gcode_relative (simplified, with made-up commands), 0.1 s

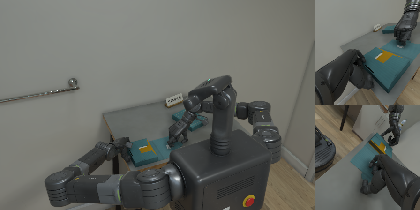R 503 -153 -3, 0 2 -100, -8 100 2, 28, tips 16 17 107, 17 76 107, 6 43 74, -10 40 66, -21 39 60. L 529 93 18, 2 -48 -88, -87 43 -25, 28, tips 16 -18 107, 16 -77 108, 6 -44 75, -10 -40 66, -21 -39 59. Base. Camera -581 545 1073, 74 -39 -55, -46 -89 3

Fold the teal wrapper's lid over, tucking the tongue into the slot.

T1 G91 G1 X-0.6 Y1.5 Z2.1 A-2.4 B0.1 C0.0 S25.6
T2 G91 G1 X0.0 Y0.0 Z0.0 A0.0 B0.0 C0.0 S29.2
